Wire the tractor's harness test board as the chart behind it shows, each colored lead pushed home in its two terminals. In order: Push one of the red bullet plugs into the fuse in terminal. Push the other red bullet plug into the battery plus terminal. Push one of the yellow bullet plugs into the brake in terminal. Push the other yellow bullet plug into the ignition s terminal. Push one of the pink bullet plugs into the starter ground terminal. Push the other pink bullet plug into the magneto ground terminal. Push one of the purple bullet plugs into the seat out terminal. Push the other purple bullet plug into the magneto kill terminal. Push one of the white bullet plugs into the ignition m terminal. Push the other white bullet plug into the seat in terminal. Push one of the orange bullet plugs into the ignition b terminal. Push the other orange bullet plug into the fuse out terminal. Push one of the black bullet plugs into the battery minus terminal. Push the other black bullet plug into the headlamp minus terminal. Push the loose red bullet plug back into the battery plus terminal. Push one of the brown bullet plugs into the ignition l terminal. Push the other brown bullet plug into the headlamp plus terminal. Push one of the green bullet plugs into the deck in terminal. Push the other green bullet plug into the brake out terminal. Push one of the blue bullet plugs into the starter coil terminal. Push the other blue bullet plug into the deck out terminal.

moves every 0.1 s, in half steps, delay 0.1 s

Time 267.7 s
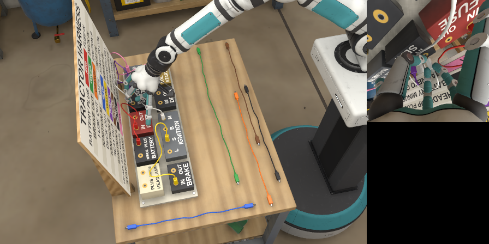C557 R440769455445583490419444484021t500483646i613463629m511515647r489515647l387463629e557657465

R507506503m486497494
R510502500502498489500r514498495
R508500502503498476500
R506500501505500468500m486496494
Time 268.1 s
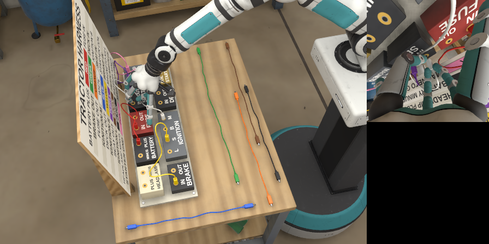C557 R441769455451587490415450483021t500483646i613463629m511516647r488516647l387463629e557658464

R506500501507502464500m485495494
R507500503507500464500
R505498504506500467500r515497494
R505498504506500467500m485494493r515496494
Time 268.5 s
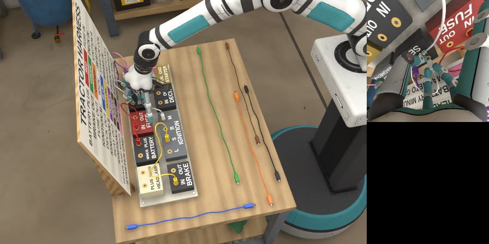C557 R442768455474596495405474481022t500483646i613463629m511516647r488516647l387463629e552666463

R507498503508500466500
R507500503505500475500m485494493
R504500502502500489500
Rr516496493
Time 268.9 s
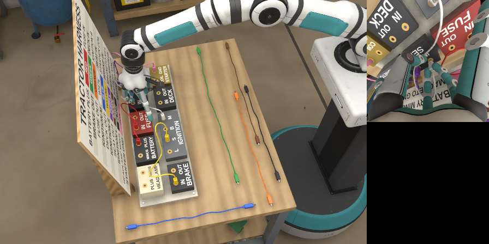C557 R443768455491600498402491481019t500483646i613463629m511513646r489515647l387463629e547676462

Rr516495493
hold
Rm485499494
R504502502
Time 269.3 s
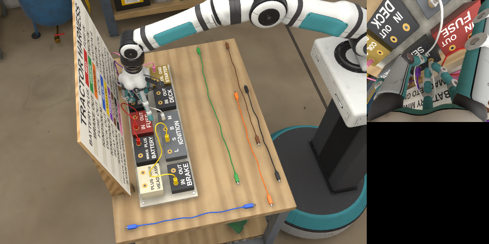C557 R443768455491600498402491481019t500483646i613463629m511512646r489515647l387463629e547676462

R504504502m485500495
Rr517494493
R503504501m485500495
Rm485501495
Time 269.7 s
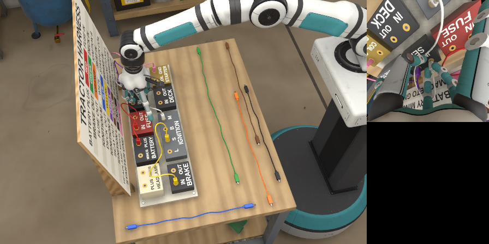C557 R443768455491600498402491481019t500483646i613463629m511512646r489515647l387463629e547676462

R503506501m484501495r517494492
Rm484502495
hold
R504506502r517494492
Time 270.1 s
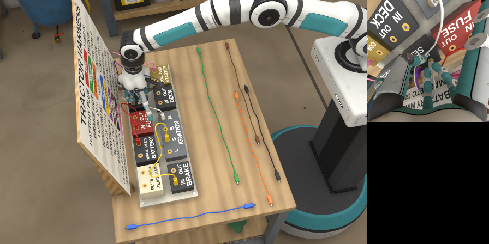C557 R443768455491600498402491481019t500483646i613463629m511512646r489515647l387463629e547676462

Rm484503496
R503506501
R503508501m483503496
Rm483503496r517494492
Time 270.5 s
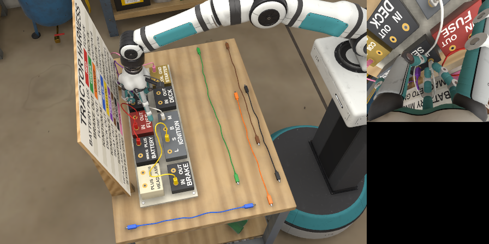C557 R443768455491600498402490481019t500483646i613463629m511513646r489515647l387463629e546677462

hold
R504508502m483503496
Rr517494491
Rm482504495
